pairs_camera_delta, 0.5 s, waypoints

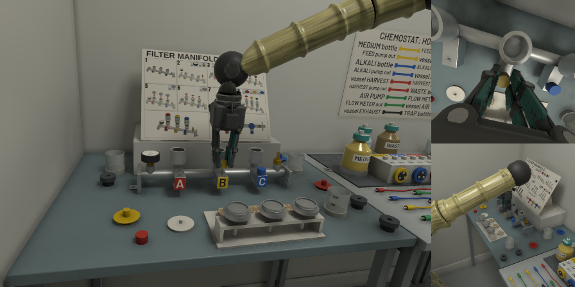R 20 40 736, -8 95 30, 97 1 23, 21. Camera 362, 8 -95 -29

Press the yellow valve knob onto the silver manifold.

position x=+0 y=+8 z=+2 grip=-10
